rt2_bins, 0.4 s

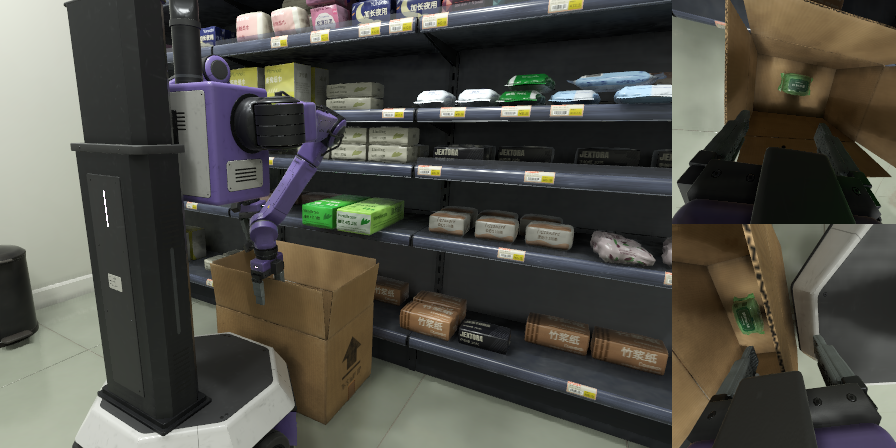R 265 -36 384, 9 0 -100, -100 0 -9, 80. L 417 136 507, 17 -14 -98, -2 -99 14, 94. Camera -588 -779 862, 83 50 -23, 52 -85 1

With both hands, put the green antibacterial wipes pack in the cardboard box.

0 128 128 129 128 128 128 146 128 128 128 128 128 128 0
